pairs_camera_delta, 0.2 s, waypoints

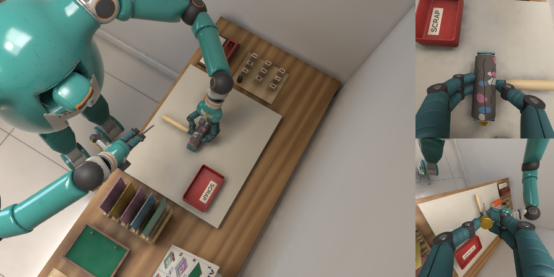R -212 6 1201, 33 -37 87, 56 -66 -49, 10, tips 0 -13 144, 12 15 146, -12 13 146. L -28 -17 1437, -31 66 68, -85 -51 11, 33, tips 0 25 145, 12 -24 146, -12 -25 147. Base. Camera 1412, 7 -32 -94

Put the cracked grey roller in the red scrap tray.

R: position x=+0 y=+0 z=+0 grip=-10 thumb thumb_x=+0 thumb_y=+25 thumb_z=-13 index index_x=+0 index_y=-24 index_z=-12 middle middle_x=+0 middle_y=-20 middle_z=-9 | L: position x=+1 y=-3 z=-8 grip=-15 thumb thumb_x=+0 thumb_y=-20 thumb_z=-7 index index_x=+0 index_y=+15 index_z=-5 middle middle_x=+0 middle_y=+18 middle_z=-6
